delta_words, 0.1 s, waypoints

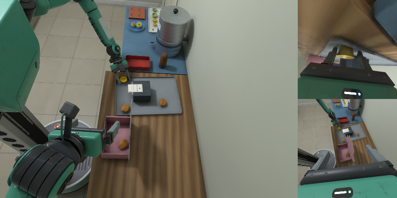R -102 483 219, 20 66 73, 98 -18 -10, 110. L -75 1020 801, 36 72 -60, 86 -1 50, 61. Base. Camera 1043, 8 84 54, 100 -9 0

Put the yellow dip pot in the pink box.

R right 0 L right 2 down 4 near 3 tipaway 0 B500500500
